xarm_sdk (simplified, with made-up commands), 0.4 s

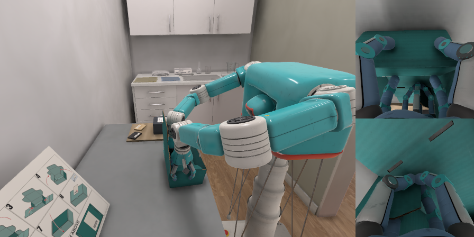R 483 -40 819, 6 0 -100, -25 97 -1, 1, tips 0 -7 123, 8 0 122, 0 7 123, -7 0 123. L 454 115 864, 2 -21 -98, 63 77 -15, 76, tips 0 44 123, 44 0 123, 0 -45 123, -44 0 123. Base. Camera 476 745 1374, -2 -92 -40, -100 2 -1
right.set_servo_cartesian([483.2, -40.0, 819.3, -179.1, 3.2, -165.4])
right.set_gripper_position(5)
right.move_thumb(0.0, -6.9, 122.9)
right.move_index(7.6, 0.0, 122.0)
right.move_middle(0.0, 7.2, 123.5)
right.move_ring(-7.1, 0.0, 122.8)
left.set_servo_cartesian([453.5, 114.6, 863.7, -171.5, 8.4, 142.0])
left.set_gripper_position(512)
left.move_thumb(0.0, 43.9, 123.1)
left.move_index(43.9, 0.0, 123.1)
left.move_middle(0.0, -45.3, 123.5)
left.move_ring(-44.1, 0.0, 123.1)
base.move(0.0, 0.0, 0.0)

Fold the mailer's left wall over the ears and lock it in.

right.set_servo_cartesian([482.6, -40.4, 814.3, -179.5, 2.6, -165.3])
right.set_gripper_position(0)
right.move_thumb(-1.0, 7.3, 114.1)
right.move_index(-13.4, 2.0, 107.0)
right.move_middle(-4.0, -20.9, 99.5)
right.move_ring(13.9, 2.0, 108.8)
left.set_servo_cartesian([449.8, 114.1, 854.7, -179.3, 1.0, 143.7])
left.set_gripper_position(336)
left.move_thumb(0.0, 18.0, 116.0)
left.move_index(7.5, 0.0, 111.6)
left.move_middle(0.0, -9.1, 111.9)
left.move_ring(-8.2, 0.0, 111.5)
